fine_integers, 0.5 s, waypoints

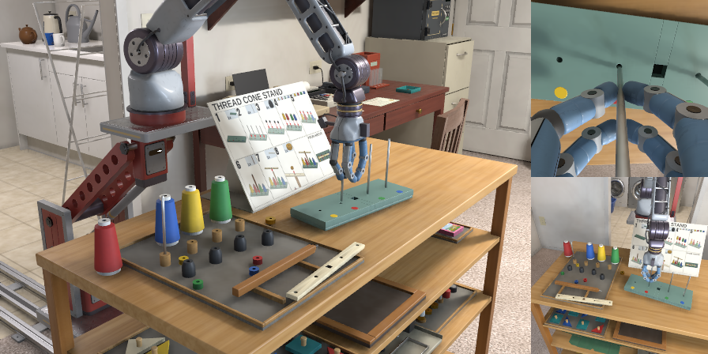R 802 91 107, 3 0 -100, 2 100 0, 1, tips 18 -7 147, 18 10 147, -18 6 146, -18 -6 146. Base. Camera 1521 -1093 564, -61 73 -32, 77 64 0
80155,9123,10667,332,31074,52,130,1842,-736,14680,1842,994,14682,-1842,569,14560,-1842,-602,14559,0,0,0

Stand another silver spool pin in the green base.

80067,9064,9648,337,31072,59,0,1842,7,14322,1842,-69,14174,-1842,-217,14187,-1842,265,14192,-24,2,0
